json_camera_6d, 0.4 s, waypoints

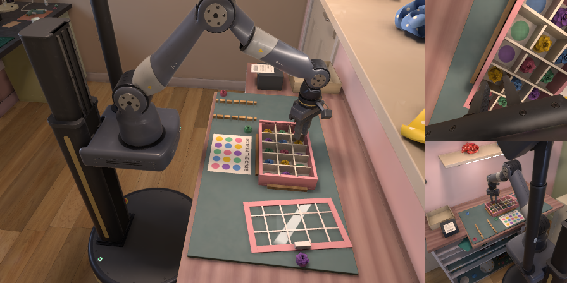R 297 -27 1028, 0 75 66, -78 41 -47, 28. Base. Camera 734, 0 -75 -66
{"arm": {"position": [0.297, -0.027, 1.028], "rotation": [0.626, 0.516, -0.585, -0.780, 0.411, -0.472], "gripper": 0.028}, "base": [0.000, 0.000, 0.000]}

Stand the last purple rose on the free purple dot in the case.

{"arm": {"position": [0.272, 0.055, 0.914], "rotation": [0.596, 0.532, -0.601, -0.803, 0.392, -0.449], "gripper": 0.028}, "base": [0.000, 0.000, 0.000]}
